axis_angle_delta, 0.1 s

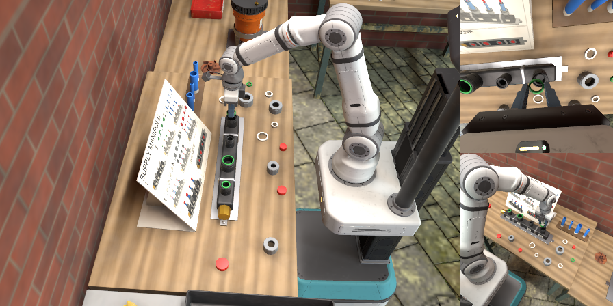R 484 -171 136, 0 0 -100, -5 -100 0, 32. Base. Camera 476 941 1276, 1 -63 -78, -100 -2 1

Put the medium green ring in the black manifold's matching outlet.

position: -0.3 -0.8 -0.7; rotation: -0.95 0.32 -0.01 0.4; gripper: 2.8
base: 0.0 0.0 0.0
